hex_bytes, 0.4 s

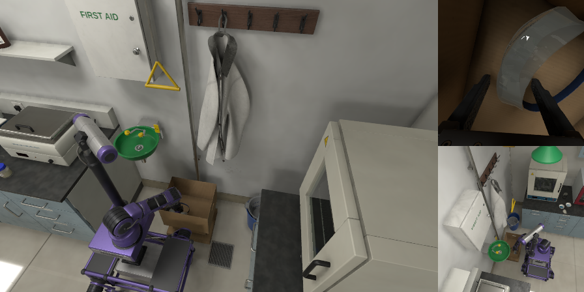R -314 1789 913, 11 99 2, -9 -1 100, 68. Camera 2047, 0 72 69, 100 0 0

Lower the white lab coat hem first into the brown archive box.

7DC7FD694800800800252
